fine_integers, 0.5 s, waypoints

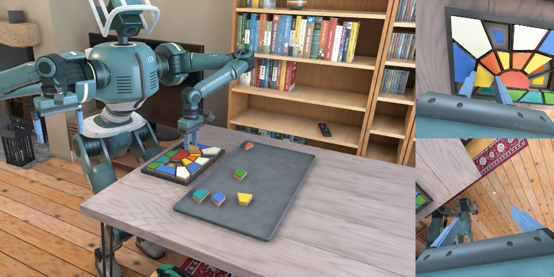R 260 -362 208, 0 0 -100, 0 -100 0, 110. L 290 129 39, 0 0 -100, 23 -97 0, 39. Base. Camera 1280 -700 621, -67 63 -39, 67 74 2
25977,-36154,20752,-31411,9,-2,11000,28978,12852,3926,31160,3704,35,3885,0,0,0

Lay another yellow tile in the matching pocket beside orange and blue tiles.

25991,-36183,20755,-31411,8,-1,11000,28985,12858,3470,31168,3704,37,5385,-22,15,2
